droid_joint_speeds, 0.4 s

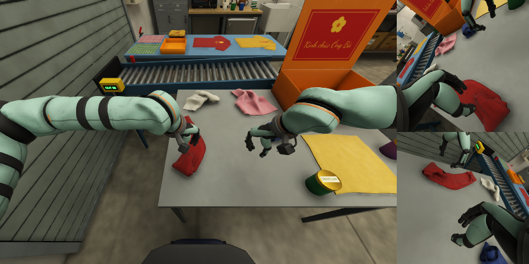R joints 128 82 -115 131 -108 55 -154, 437 -185 110, -22 -14 -97, 79 55 -26, 26, tips 12 20 104, 17 59 105, 3 59 105. L joints 94 52 -70 121 94 -86 79, 460 31 100, -14 9 -99, -77 61 17, 34, tips 12 -16 104, 17 -63 105, 3 -62 105. Torso joints 150. Base. Head 0 36. Camera 211 0 475, 64 0 -77, 0 -100 0

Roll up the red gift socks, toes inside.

[0.00, 0.00, 0.00, 0.00, 0.00, 0.00, 0.00, 0.68, 0.000, 0.000, 0.000, 0.000, 0.000, 0.000, 0.000, 0.000, 0.000, 0.04, -0.01, -0.04, 0.02, -0.01, -0.06, 0.19, 0.58, 0.000, 0.000, 0.000, 0.000, 0.000, 0.000, 0.000, 0.000, 0.000, 0.000, 0.000, 0.000, 0.000, 0.00, 0.00]
